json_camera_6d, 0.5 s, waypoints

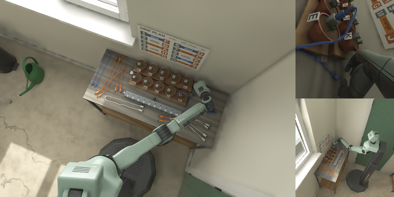R 392 -67 1534, 42 -2 91, -49 -84 21, 13, tips 22 34 129, 23 79 131, 8 53 89, -13 48 79. Base. Camera 1519, 0 -24 -97
{"arm": {"position": [0.392, -0.067, 1.534], "rotation": [-0.761, 0.535, 0.367, -0.490, -0.845, 0.215], "gripper": 0.013, "thumb": [0.022, 0.034, 0.129], "index": [0.023, 0.079, 0.131], "middle": [0.008, 0.053, 0.089], "ring": [-0.013, 0.048, 0.079]}, "base": [0.000, 0.000, 0.000]}

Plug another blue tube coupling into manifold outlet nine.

{"arm": {"position": [0.393, -0.056, 1.583], "rotation": [-0.732, 0.582, 0.354, -0.546, -0.812, 0.208], "gripper": 0.013, "thumb": [0.022, 0.034, 0.129], "index": [0.023, 0.079, 0.131], "middle": [0.008, 0.053, 0.089], "ring": [-0.013, 0.048, 0.080]}, "base": [0.000, 0.000, 0.000]}
